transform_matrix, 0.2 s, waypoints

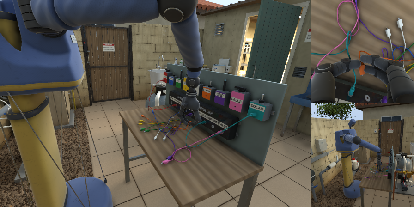R 756 -335 120, 1 2 -100, -43 90 1, 2, tips 0 -15 158, 15 4 160, -15 15 162. Base. Camera 278 -1075 550, 32 89 -33, 94 -33 2
matrix: -0.904 -0.427 0.009 0.756 -0.427 0.904 0.016 -0.335 -0.015 0.010 -1.000 0.120; gripper: 0.002; thumb: 0.000 -0.015 0.158; index: 0.015 0.004 0.160; middle: -0.015 0.015 0.162
base: 0.000 0.000 0.000

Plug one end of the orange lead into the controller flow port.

matrix: -0.975 -0.221 0.018 0.801 -0.221 0.975 0.004 -0.371 -0.018 0.000 -1.000 0.110; gripper: 0.000; thumb: 0.000 0.003 0.146; index: 0.015 -0.010 0.150; middle: -0.015 -0.004 0.151
